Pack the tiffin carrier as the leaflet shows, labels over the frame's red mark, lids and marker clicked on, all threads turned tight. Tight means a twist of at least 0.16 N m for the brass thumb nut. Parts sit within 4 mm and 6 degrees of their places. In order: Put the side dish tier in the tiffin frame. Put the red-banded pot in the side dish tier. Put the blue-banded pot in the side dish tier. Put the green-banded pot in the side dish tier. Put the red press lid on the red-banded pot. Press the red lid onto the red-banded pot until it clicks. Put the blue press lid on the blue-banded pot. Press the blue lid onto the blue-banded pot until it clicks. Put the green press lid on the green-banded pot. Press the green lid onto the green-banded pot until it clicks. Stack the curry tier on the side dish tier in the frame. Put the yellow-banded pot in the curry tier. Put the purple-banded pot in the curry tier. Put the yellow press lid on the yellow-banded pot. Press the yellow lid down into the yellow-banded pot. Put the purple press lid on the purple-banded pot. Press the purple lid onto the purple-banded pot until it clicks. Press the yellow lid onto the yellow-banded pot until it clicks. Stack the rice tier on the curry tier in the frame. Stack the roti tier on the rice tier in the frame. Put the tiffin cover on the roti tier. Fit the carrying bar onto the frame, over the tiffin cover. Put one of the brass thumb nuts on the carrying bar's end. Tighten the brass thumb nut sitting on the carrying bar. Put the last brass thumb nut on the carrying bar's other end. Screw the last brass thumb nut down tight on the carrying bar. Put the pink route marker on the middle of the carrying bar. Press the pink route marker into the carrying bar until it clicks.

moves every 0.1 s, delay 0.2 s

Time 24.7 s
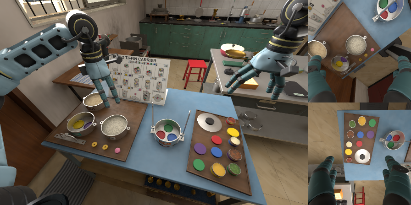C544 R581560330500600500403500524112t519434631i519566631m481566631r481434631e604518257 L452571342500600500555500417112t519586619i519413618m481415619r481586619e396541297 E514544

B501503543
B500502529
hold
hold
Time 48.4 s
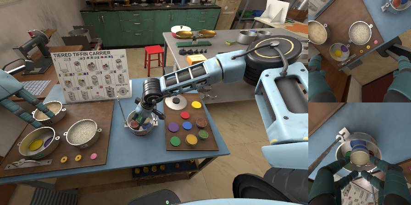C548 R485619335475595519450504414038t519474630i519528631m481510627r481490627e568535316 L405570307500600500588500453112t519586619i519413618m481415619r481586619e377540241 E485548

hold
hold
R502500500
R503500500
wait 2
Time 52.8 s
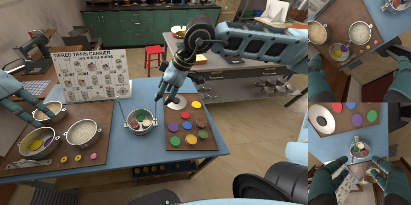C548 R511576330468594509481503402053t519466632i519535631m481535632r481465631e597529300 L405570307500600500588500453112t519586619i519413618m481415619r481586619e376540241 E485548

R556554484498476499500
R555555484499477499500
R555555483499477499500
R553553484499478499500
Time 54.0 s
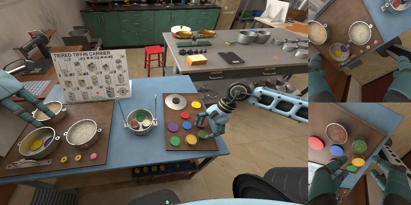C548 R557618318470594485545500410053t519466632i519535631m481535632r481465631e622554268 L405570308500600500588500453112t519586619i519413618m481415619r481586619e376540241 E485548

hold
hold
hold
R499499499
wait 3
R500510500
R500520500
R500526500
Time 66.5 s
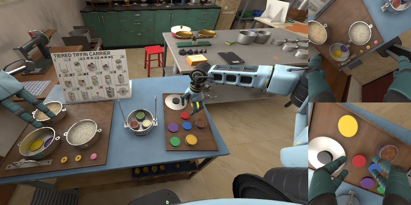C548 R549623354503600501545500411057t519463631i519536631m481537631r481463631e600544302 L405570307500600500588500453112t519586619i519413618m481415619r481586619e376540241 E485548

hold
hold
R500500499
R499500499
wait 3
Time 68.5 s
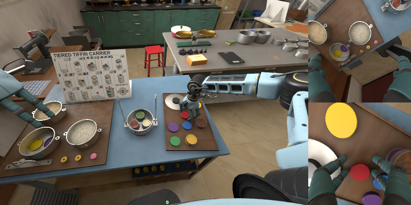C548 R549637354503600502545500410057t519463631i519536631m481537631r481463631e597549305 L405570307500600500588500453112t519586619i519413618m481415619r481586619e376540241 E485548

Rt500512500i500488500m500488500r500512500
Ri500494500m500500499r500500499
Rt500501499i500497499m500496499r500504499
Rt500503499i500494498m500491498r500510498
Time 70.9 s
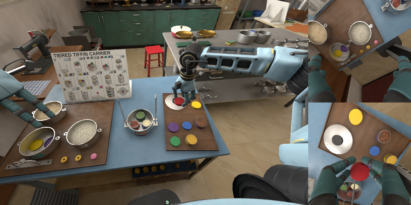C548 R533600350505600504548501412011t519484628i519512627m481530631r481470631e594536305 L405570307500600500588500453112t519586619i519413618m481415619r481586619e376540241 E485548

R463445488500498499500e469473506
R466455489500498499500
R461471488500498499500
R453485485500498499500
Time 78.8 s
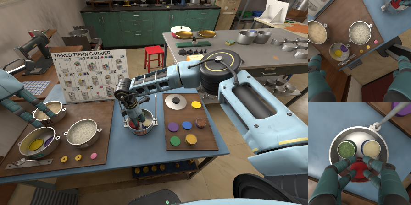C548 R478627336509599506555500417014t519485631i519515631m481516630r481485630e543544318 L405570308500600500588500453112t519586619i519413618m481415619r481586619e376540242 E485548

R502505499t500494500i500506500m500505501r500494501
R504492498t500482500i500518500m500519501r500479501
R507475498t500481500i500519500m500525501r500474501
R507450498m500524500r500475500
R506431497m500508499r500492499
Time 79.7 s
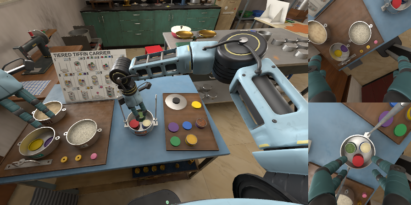C548 R480603335509599507555501417053t519465631i519534631m481538631r481462631e548533316 L405570307500600500588500453112t519586619i519413618m481415619r481586619e376540241 E485548

R505436499499502500500m500501500r500499500
R511453499499504501500i500502500
R527475500499506501500
R543492501499507502500
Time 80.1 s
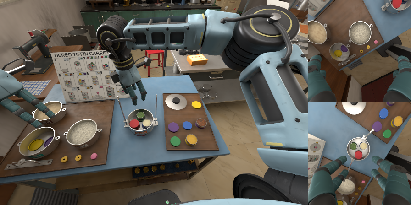C548 R481578335509599506554500416056t519463631i519536631m481537631r481464631e550522312 L405570307500600500588500453112t519586619i519413618m481415619r481586619e377540241 E485548

R562500501498508502500
R573501500498510503500
R574501498498510502500
R566502497498509502500e559508483
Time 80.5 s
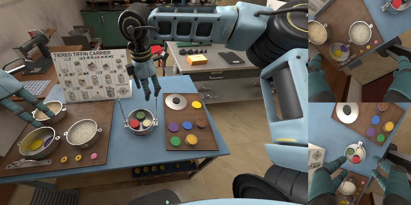C548 R496574335507600504546501411057t519463631i519537631m481537631r481463631e563520311 L405570307500600500588500453112t519586619i519413618m481415619r481586619e377540241 E485548

R550512497498508501500
R537525498498508501500
R531544499498508501500
R531559500499510502500
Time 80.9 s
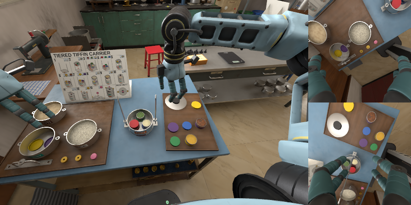C548 R517577335504600502536501407057t519463631i519537631m481537631r481463631e585524306 L405570307500600500588500453112t519586619i519413618m481415619r481586619e376540241 E485548

R534569499499511503500
R535572498499511503500
R534571497499511503500e525528487
R532566497500510503500e519524488
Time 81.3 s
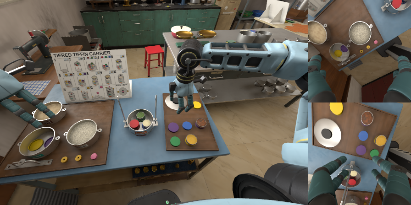C548 R528597335501600500525500403058t519463631i519537631m481537631r481463631e596533303 L405570307500600500588500453112t519586619i519413618m481415619r481586619e376540241 E485548

R525553498500508503500
R519538498500506502500
R511521499
R505509499
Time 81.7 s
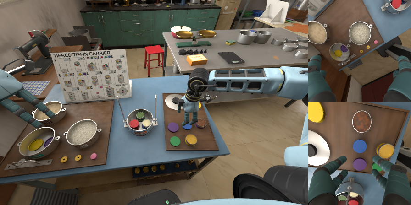C548 R538619334497600499514500401058t519463631i519537631m481537631r481463631e603542299 L405570307500600500588500453112t519586619i519413618m481415619r481586619e376540241 E485548

R501502499501501500500
hold
hold
hold
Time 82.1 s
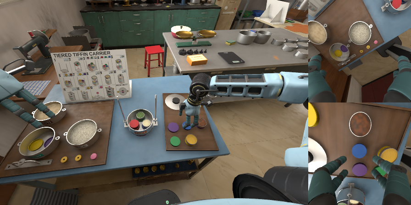C548 R540623334497600499511500401058t519463631i519537631m481537631r481463631e605544298 L405570307500600500588500453112t519586619i519413618m481415619r481586619e376540241 E485548

hold
hold
R499499500
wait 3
R500513499
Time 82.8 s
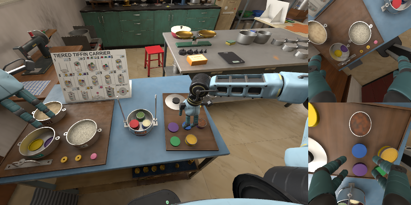C548 R540623334497600500511500401058t519463631i519537631m481537631r481463631e604544298 L405570307500600500588500453112t519586619i519413618m481415619r481586619e376540241 E485548

R500526499
R500534499
R500532499
R500524499
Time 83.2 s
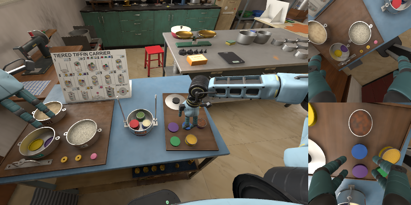C548 R540627335497600500511500401058t519463631i519537631m481537631r481463631e604545299 L405570307500600500588500453112t519586619i519413618m481415619r481586619e376540241 E485548

R500516499
hold
hold
hold
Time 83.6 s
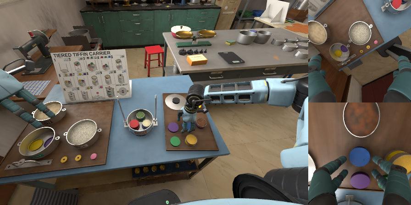C548 R540637334497600499511500401058t519463631i519537631m481537631r481463631e601548301 L405570307500600500588500453112t519586619i519413618m481415619r481586619e376540241 E485548

hold
R501501499t500512500i500488500m500488500r500512500
hold
R501502499t500512500i500488500m500488500r500512500
Rt500501499i500497499m500499499r500502499
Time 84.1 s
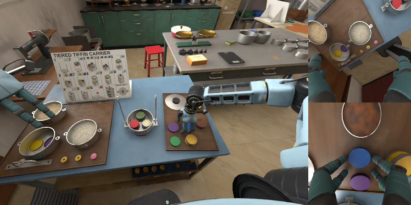C548 R540638335497600500511500401054t519465631i519535631m481535631r481465631e601549301 L405570307500600500588500453112t519586619i519413618m481415619r481586619e376540241 E485548

Rt500504498i500490498m500496498r500505498
Rt500508497i500484496m500491497r500509497
Rt500509498i500483496m500489497r500510497
R500501500t500511498i500481496m500490497r500510497
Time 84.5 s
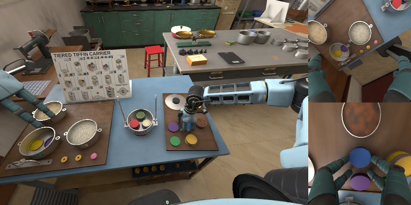C548 R540638335497600500511500401046t519470631i519533632m481526631r481474631e601549301 L405570308500600500588500453112t519586619i519413618m481415619r481586619e376540241 E485548

R500498500m500493498
R500495500r500504499
R500491500t500509499i500483497m500501501r500499501
R501488499t500506499i500489498m500506502r500494502
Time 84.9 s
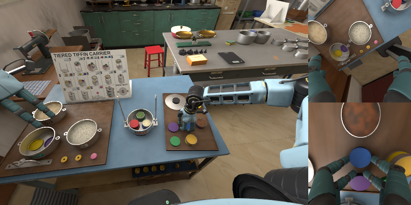C548 R540638335497600499511500401044t519471630i519532631m481515628r481485628e601549301 L405570308500600500588500453112t519586619i519413618m481415619r481586619e376540241 E485548

R501490499t500505500i500490499m500508503r500492503
Rt500506499r500494502
R500498499
Rm500501500
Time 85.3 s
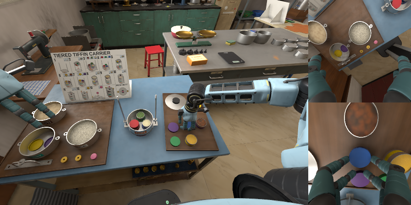C548 R540634335497600500511500401045t519471631i519532631m481518629r481482629e602548300 L405570307500600500588500453112t519586619i519413618m481415619r481586619e376540241 E485548

hold
hold
hold
hold
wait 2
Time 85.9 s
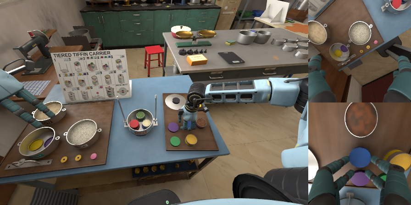C548 R540634334497600500511500401045t519471631i519532631m481520630r481480630e602548300 L405570307500600500588500453112t519586619i519413618m481415619r481586619e376540241 E485548

R500502499
R500504499
R500506499
R500506499
hold
R501502499
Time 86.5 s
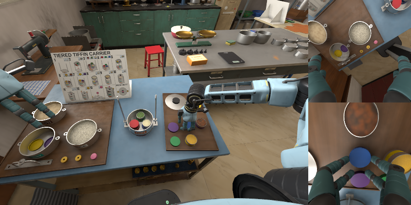C548 R540636334497600500511500401045t519471631i519532631m481520630r481479630e602548300 L405570307500600500588500453112t519586619i519413618m481415619r481586619e376540241 E485548

hold
hold
hold
Rt500504500i500492499
Rt500501500i500497500
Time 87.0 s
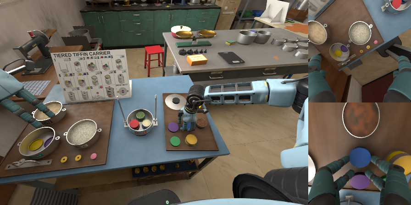C548 R540637334497600500511500401045t519471631i519532631m481520630r481479630e602549300 L405570307500600500588500453112t519586619i519413618m481415619r481586619e376540241 E485548

Rt500499500i500501500m500501500r500499500
Rt500497500i500503500m500504500r500496500
Rt500495500i500505500m500506500r500494500
Rt500492500i500509500m500514501r500486501
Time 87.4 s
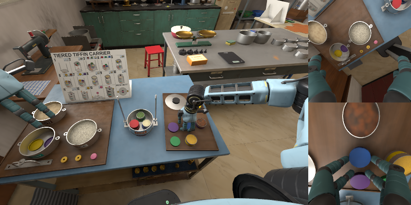C548 R540637334497600500511500401048t519469631i519533632m481521630r481479630e602549300 L405570307500600500588500453112t519586619i519413618m481415619r481586619e376540241 E485548

Rt500496500i500504500r500487501
Ri500500499m500510501
hold
hold
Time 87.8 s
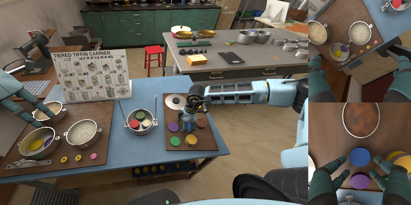C548 R540636334497600500511500401060t519463631i519539632m481532631r481468631e602549300 L405570307500600500588500453112t519586619i519413618m481415619r481586619e376540241 E485548

R500491499e501494499
R500482499r500499500
R500474499
R500472499
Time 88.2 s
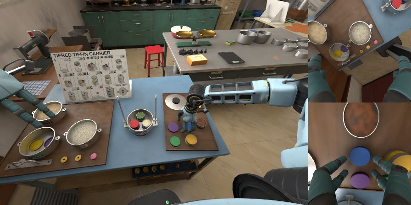C548 R540635334497600500511500401058t519463631i519537631m481536631r481464631e602548300 L405570307500600500588500453112t519586619i519413618m481415619r481586619e376540241 E485548

R500474500
R500479500
R500487499
hold
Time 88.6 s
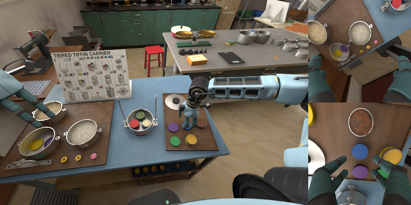C548 R540627335497600500511501401058t519463631i519537631m481536631r481463631e604545298 L405570307500600500588500453112t519586619i519413618m481415619r481586619e376540241 E485548

hold
hold
R500512499
R500525498
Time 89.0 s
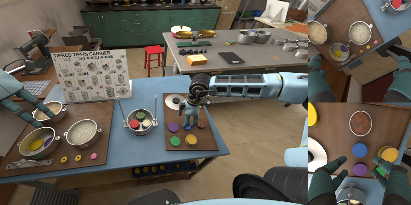C548 R540624334497600500511500401058t519463631i519537631m481536631r481463631e604545298 L405570307500600500588500453112t519586619i519413618m481415619r481586619e376540241 E485548

R500533498
R500531498
R501524498e495504505
R501516498
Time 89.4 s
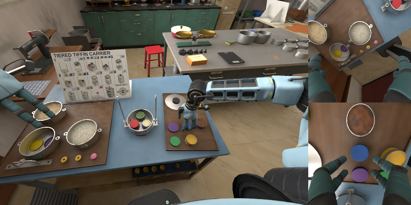C548 R540632334497600499511500401058t519463631i519537631m481536631r481463631e603547299 L405570307500600500588500453112t519586619i519413618m481415619r481586619e376540241 E485548

hold
R500502499
hold
R500500499
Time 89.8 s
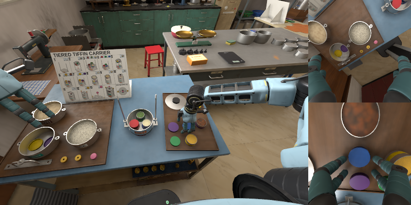C548 R540637334497600500511500401058t519463631i519537631m481536631r481463631e601547301 L405569307500600500588500453112t519586619i519413618m481415619r481586619e376540241 E485548

hold
Rt500506500i500494500m500494500r500506500
R500501499t500512500i500488500m500488500r500512500
Rt500512500i500488500m500488500r500512500
Rt500502500i500499500m500499500r500501500
Rt500505499i500495499m500497499r500503499
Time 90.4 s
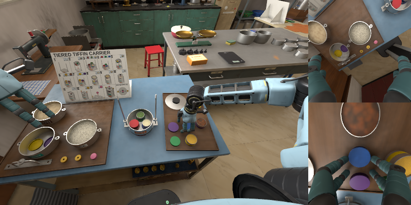C548 R540637334497600500511500401046t519469632i519531631m481530631r481470631e601547301 L405570307500600500588500453112t519586619i519413618m481415619r481586619e376540241 E485548

Rt500508497i500488497m500492497r500508497
Rt500511497i500485497m500488497r500512497
R501501499
Rt500512498i500483496m500492498r500508498
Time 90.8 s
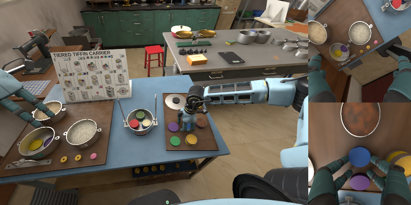C548 R540637334497600500511500401044t519470631i519531631m481523630r481477630e601548301 L405570307500600500588500453112t519586619i519413618m481415619r481586619e376540241 E485548

R501498499
R501495499m500497499r500503499
R500490499
R500488499
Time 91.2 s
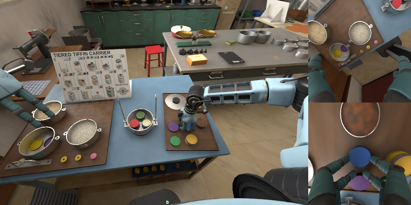C548 R540637334497600500511500401043t519471631i519531631m481514628r481485628e601548301 L405570307500600500588500453112t519586619i519413618m481415619r481586619e376540241 E485548

R500490499
hold
hold
hold
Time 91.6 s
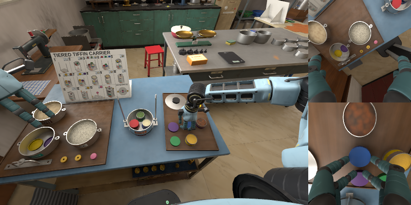C548 R540634334497600500511500401043t519471631i519531631m481514627r481486627e602547300 L405570307500600500588500453112t519586619i519413618m481415619r481586619e376540241 E485548

R500485499500501500500
R498468499500503501500
R494449499500506502500
R489437500500510502500
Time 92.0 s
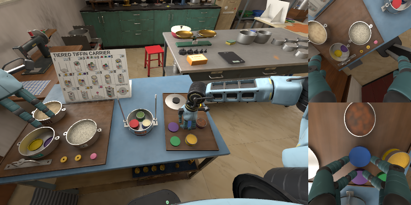C548 R540632334497600500511500401043t519471631i519531631m481514627r481486627e603546300 L405570307500600500588500453112t519586619i519413618m481415619r481586619e376540241 E485548

R483430500499512502500e498479499
R477428500499512502500e491474504
R471429500499512502500e485471508
R466431500500512502500
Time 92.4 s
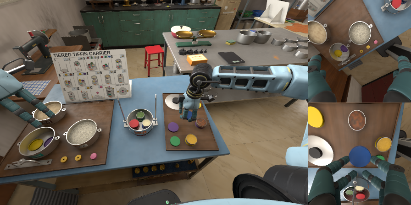C548 R535609334494600501499501400043t519471631i519531631m481513627r481486627e605542297 L405570307500600500588500453112t519586619i519413618m481415619r481586619e376540241 E485548

R461435499500513502500
R456439499500513503500
R447449499500513503500
R438461500500512503500
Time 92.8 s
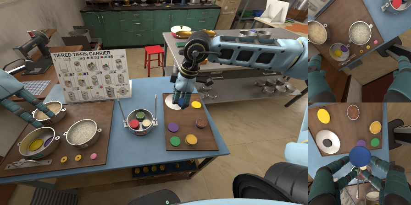C548 R523586335492600502484501401043t519471631i519531631m481513627r481486627e598532300 L405570307500600500588500453112t519586619i519413618m481415619r481586619e376540241 E485548

R431477500500512503500e443476519
R430490500501512503500
R439503500501511503500
R453514499501509503500
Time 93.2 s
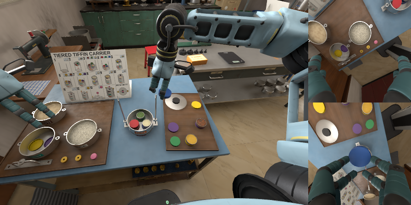C548 R502574335490599503469500405043t519471631i519531631m481513627r481486627e582523307 L405570307500600500588500453112t519586619i519413618m481415619r481586619e376540241 E485548

R470533499501508503500
R484551499501507503500
R493565499501505502500
R499572500501503502500
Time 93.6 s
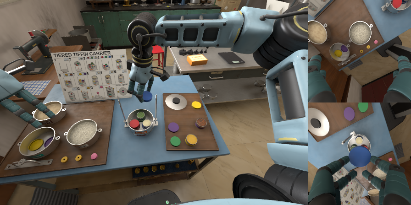C548 R486580336488599505459500409043t519471631i519531631m481513627r481486627e567521311 L405570307500600500588500453112t519586619i519413618m481415619r481586619e377540241 E485548

R501574499
R501571499e492527509
R501558498
R501543498
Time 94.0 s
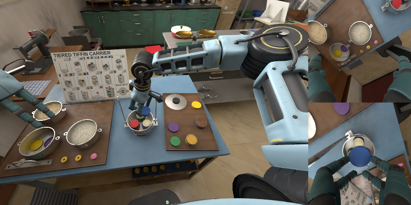C548 R485605336487599506455500411043t519471631i519531631m481513627r481486627e565530315 L405570307500600500588500453112t519586619i519413618m481415619r481586619e377540241 E485548

R502525498
hold
hold
hold
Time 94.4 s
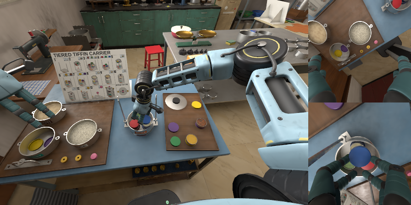C548 R485619335487599506455500411043t519471631i519531631m481513627r481486627e562536317 L405570307500600500588500453112t519586619i519413618m481415619r481586619e377540241 E485548

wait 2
R502509502
R503517504
R503520504
R502517503
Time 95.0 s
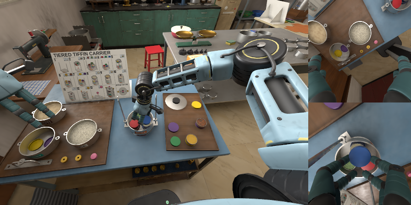C548 R485620336487599507455500411043t519471631i519531631m481513627r481486627e562537317 L405570307500600500588500453112t519586619i519413618m481415619r481586619e377540241 E485548

R502513502
R501510500
hold
R501502499
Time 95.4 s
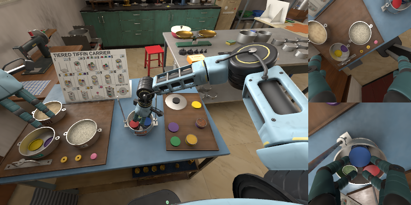C548 R486626337487599506455500411043t519471631i519531631m481513627r481486627e561540318 L405570307500600500588500453112t519586619i519413618m481415619r481586619e377540241 E485548

hold
hold
hold
hold
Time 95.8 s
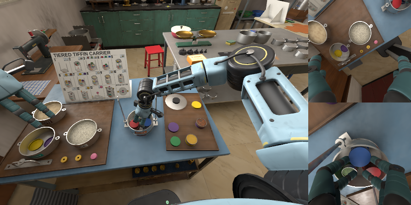C548 R486628337487599507455500411043t519471631i519531631m481513627r481486627e561541318 L405570307500600500588500453112t519586619i519413618m481415619r481586619e377540241 E485548

Rt500508498i500487497
R501500499t500503499i500495499
Rt500499500i500501500m500501500r500499500
Rt500497500i500503500m500503500r500497500
Rt500495500i500505500m500506500r500494500
Rt500492500i500507500m500516503r500484503
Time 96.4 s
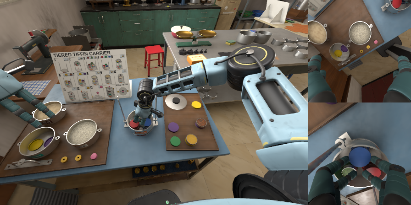C548 R486628337487599507455500411046t519470631i519532631m481514627r481486627e561541318 L405570307500600500588500453112t519586619i519413618m481415619r481586619e377540241 E485548

Rt500496500i500504500m500517503r500483503
Rt500500501i500499500m500514503r500486503
Rt500502500m500510501
R501498499m500508501r500496501
